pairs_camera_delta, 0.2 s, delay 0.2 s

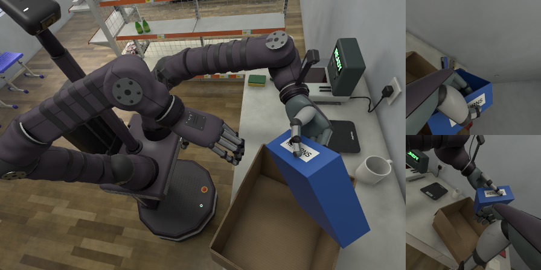R 17 32 534, 16 57 81, 97 6 -24, 114, tips 15 -24 137, 21 109 141, 4 109 141, -13 110 136, -28 111 118. L 196 38 420, -47 71 -53, -82 -57 -4, 0, tips 14 -31 139, 16 -46 140, 4 -41 139, -13 -42 136, -27 -45 121. Camera 882, -16 -57 -81

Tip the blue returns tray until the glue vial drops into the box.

R: position x=+0 y=+0 z=+0 rotation rx=-0.1 ry=+0.0 rz=+0.0 | L: position x=+18 y=-8 z=+29 rotation rx=-11.7 ry=-10.2 rz=+13.6 thumb thumb_x=-2 thumb_y=-15 thumb_z=-5 index index_x=+2 index_y=+17 index_z=-8 middle middle_x=+0 middle_y=+2 middle_z=-1 ring ring_x=+0 ring_y=+0 ring_z=+0 little little_x=+0 little_y=+0 little_z=+0
